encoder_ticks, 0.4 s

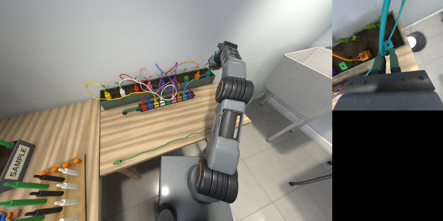R joints 15 49 47 12 55 -23, 734 -144 162, 50 4 -86, 8 -100 0, 13. Torso joints 343. Base. Head 1 53. Camera 14 168 603, 60 1 -80, 2 -100 0
2215,2607,2584,2180,2677,1785,13,343,0,0,2048,2059,2650

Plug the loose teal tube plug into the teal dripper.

2215,2660,2537,2198,2675,1778,0,343,0,0,2048,2059,2650
